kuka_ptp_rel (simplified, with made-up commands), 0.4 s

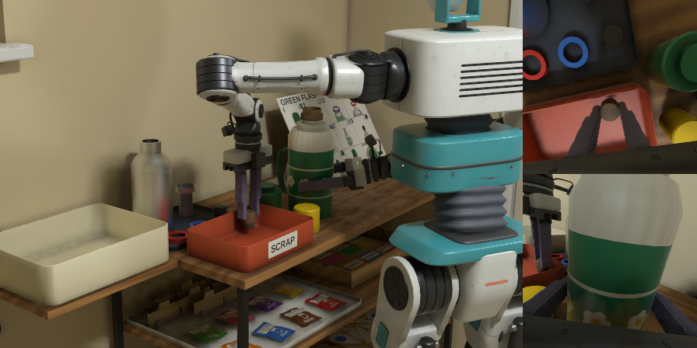R joints 43 19 -87 88 -62 -10 -70, 470 174 94, 44 88 -18, 89 -45 0, 123. L joints 100 78 -124 116 81 -67 63, 355 380 64, -1 0 -100, 40 -92 0, 34. Torso joints 396. Base. Camera -1477 1136 725, 88 -38 -27, -40 -92 0

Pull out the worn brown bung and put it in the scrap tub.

R: PTP_REL {A1 -0.16, A2 -0.09, A3 0.17, A4 -0.18, A5 -0.21, A6 0.15, A7 0.06}
R: GRIP(112.6)
L: PTP_REL {A1 -2.71, A2 -1.17, A3 -0.65, A4 -1.49, A5 -1.40, A6 3.02, A7 0.40}
L: GRIP(0.5)
